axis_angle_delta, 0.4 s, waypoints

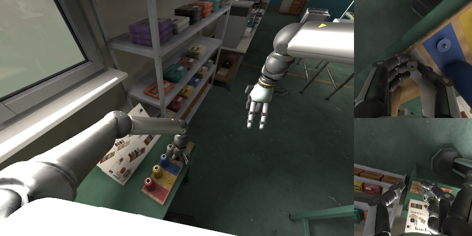R 607 -249 1221, 3 0 -100, -100 0 -3, 34, tips 0 -27 145, 23 103 129, 0 25 147, -23 102 130. L 498 49 839, 0 0 -100, -49 87 0, 20, tips 0 18 145, 23 -13 145, 0 -20 147, -23 -12 145. Base. Camera 135 12 1649, 65 11 -75, 16 -99 0

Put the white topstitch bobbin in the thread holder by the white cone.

right position: 0.0 0.0 0.0; gripper: 3.4; thumb: 0.0 0.0 0.0; index: 0.0 0.0 0.0; middle: 0.0 0.0 0.0; ring: 0.0 0.1 -0.1
left position: -0.1 0.0 0.0; gripper: 2.4; thumb: 0.0 0.2 0.0; index: 0.0 -0.2 0.0; middle: 0.0 -0.2 0.0; ring: 0.0 -0.2 0.0
base: 0.0 0.0 0.0
